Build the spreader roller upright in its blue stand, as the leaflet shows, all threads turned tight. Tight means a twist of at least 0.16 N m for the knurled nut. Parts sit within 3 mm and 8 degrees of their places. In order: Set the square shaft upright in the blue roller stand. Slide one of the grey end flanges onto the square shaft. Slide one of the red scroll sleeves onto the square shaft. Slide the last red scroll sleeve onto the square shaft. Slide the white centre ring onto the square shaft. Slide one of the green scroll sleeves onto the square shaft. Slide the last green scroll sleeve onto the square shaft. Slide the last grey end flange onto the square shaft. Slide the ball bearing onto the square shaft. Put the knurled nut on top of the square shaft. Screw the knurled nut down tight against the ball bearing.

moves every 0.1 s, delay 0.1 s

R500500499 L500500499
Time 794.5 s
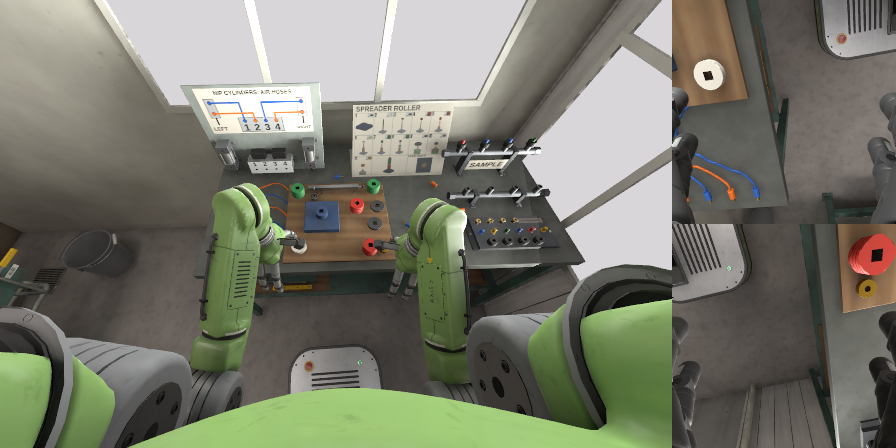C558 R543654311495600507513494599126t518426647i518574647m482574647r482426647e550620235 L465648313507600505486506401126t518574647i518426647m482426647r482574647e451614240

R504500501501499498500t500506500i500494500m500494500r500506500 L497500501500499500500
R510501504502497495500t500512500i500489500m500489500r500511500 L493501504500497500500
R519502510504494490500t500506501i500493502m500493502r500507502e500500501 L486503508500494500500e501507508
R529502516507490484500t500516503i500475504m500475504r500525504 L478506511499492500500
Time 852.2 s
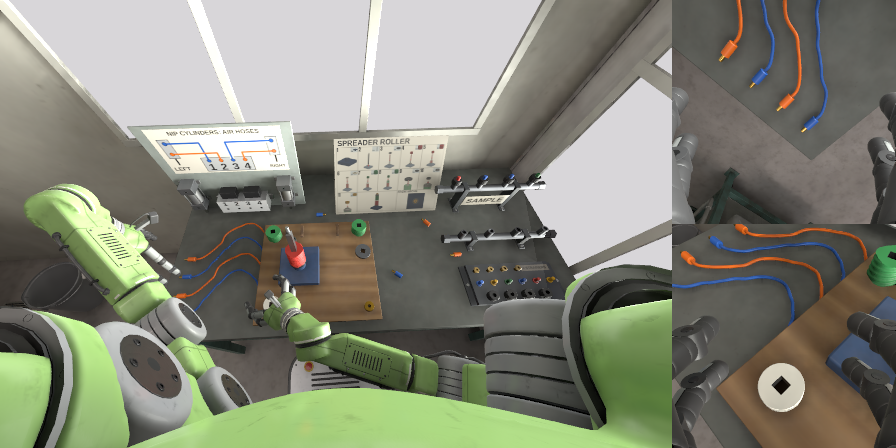C558 R450678299438556555566500575087t519448647i518552647m482552647r482448647e563641244 L378654318505600505571500429126t518574647i518426647m482426647r482574647e428614264

hold
hold
R502506499
R500513498 L501499499
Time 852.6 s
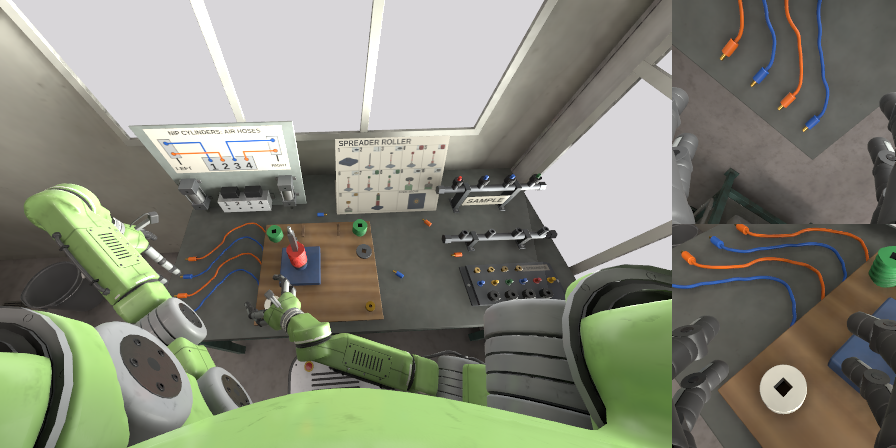C558 R450678299438556555566500575087t519448647i518552647m482552647r482448647e564641244 L378654318505600505571500429126t518574647i518426647m482426647r482574647e428614264

R499520497
R498524497500499500500
R499521498
R501514499
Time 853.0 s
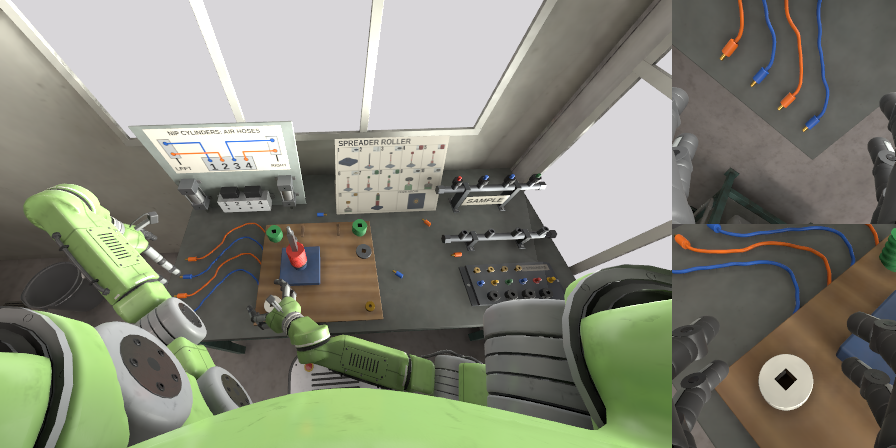C558 R449688298437556554565500576087t519448647i518552647m482552647r482448647e562642244 L378654318505600505571500429126t518574647i518426647m482426647r482574647e428614264

R502507499
hold
hold
hold
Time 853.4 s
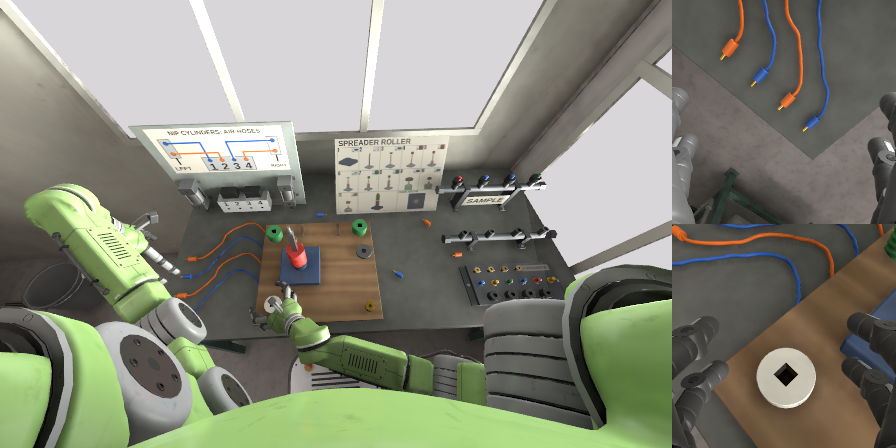C558 R449690298437556554565500576087t519448647i518552647m482552647r482448647e562642244 L378654318505600505571500429126t518574647i518426647m482426647r482574647e428614264

R500505501t500506500i500498500m500498500r500502500
R499512502t500511500i500492500m500493500r500508500
R499516502t500514500i500488500m500489500r500511500
R500517501t500508500i500488500m500489500r500511500
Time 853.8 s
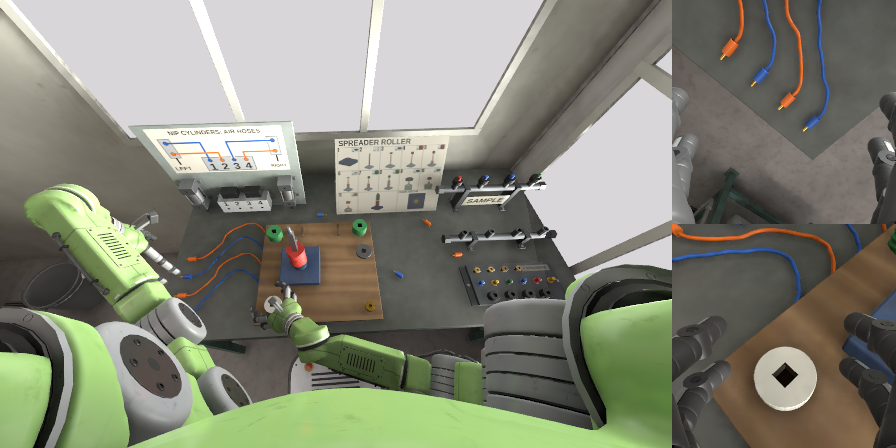C558 R449693299437556554565500576075t519456647i518547647m482548647r482453647e561643244 L378654318505600505571500429126t518574647i518426647m482426647r482574647e428614264

R500514500t500504500i500488500m500489500r500512500
R501510499t500503500i500488500m500488500r500512500
Rt500509500i500494500m500488500r500511500
R501500499t500505500i500495500m500495500r500500499
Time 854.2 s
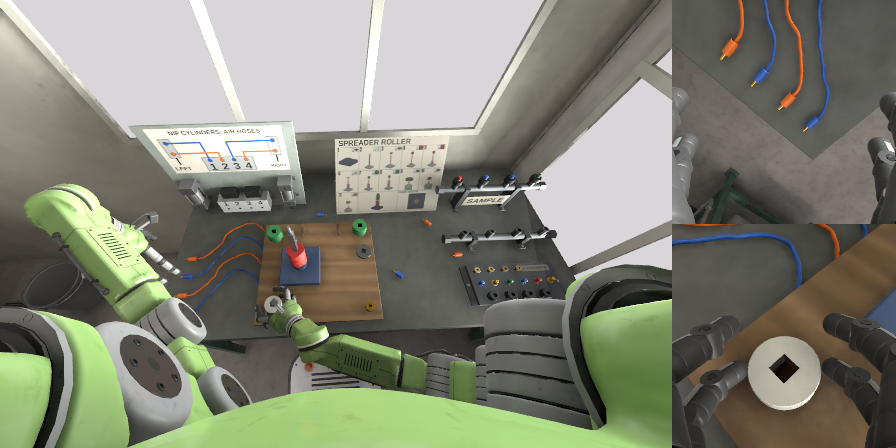C558 R448699300437556554565500576051t519465647i518532647m482535647r482466647e559644245 L378654318505600505571500429126t518574647i518426647m482426647r482574647e428614264

Rt500505500i500496500m500500499
Ri500496499m500495499r500505499
Rt500510498i500485496m500483496r500519497
Rt500518494i500474491m500470491r500531491
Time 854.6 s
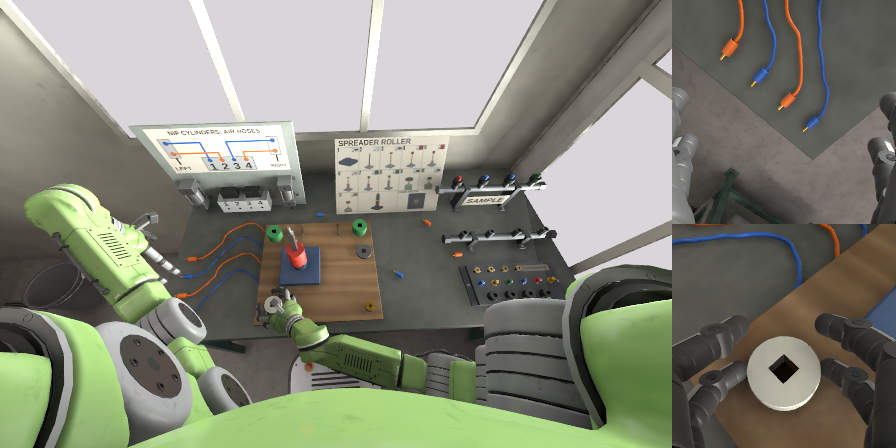C558 R448699300437556554565500576043t519469647i518529646m482534647r482465646e559644245 L378654318505600505571500429126t518574647i518426647m482426647r482574647e428614264

Rt500523492i500469487m500462486r500538486
Rt500494502i500511503m500495500r500505500
R501495499m500494500r500505500
R501490500m500493500r500507500
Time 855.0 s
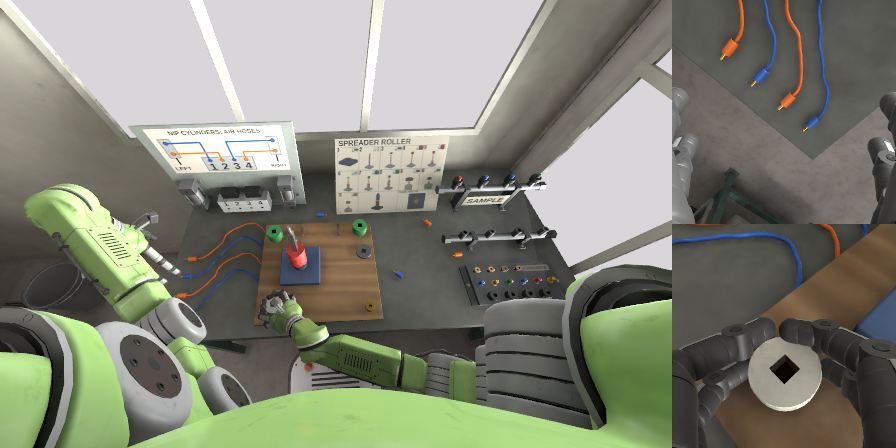C558 R449698300437556554565500576025t519477645i518518644m482534647r482466647e560644245 L378654318505600505571500429126t518574647i518426647m482426647r482574647e428614264

R502481502m500492499
R504472505m500491499r500510499
R507463508m500490499r500511499
R508457511m500489498r500512498
